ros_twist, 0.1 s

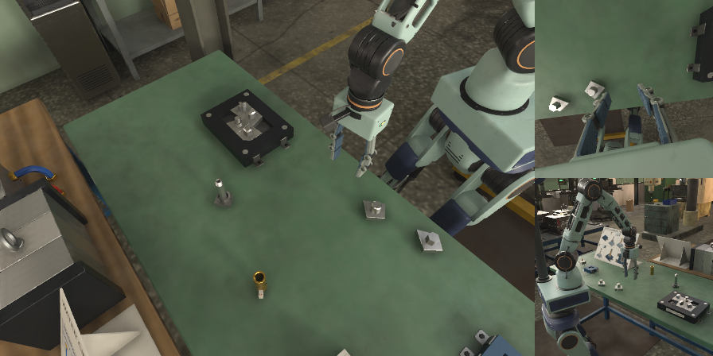R 414 11 133, 1 0 -100, 41 -91 1, 60. Base. Camera 721 389 736, -16 -55 -82, -93 35 -6

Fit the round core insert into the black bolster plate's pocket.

twist: {linear: {x: -0.099, y: 0.226, z: -0.039}, angular: {x: 0.02, y: -0.02, z: 0.05}}
gripper: {position: 0.060}
cmd_vel: {linear: {x: 0.000, y: 0.000}, angular: {z: 0.00}}
